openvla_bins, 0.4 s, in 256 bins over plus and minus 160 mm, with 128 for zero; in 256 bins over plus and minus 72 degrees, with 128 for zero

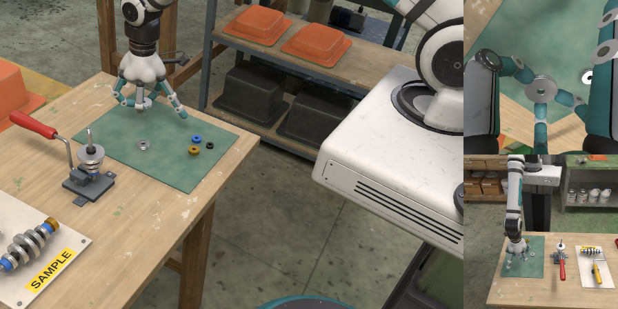R -218 -122 1107, -12 75 65, -57 49 -66, 37, tips 0 -26 132, 101 -33 139, 15 22 132, -16 21 132, -102 -33 138. Base. Camera 709, 12 -75 -65

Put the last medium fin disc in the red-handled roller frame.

119 125 56 128 128 128 36 128 128 129 129 127 128 128 128 128 128 128 128 134 130 131 128 128 128
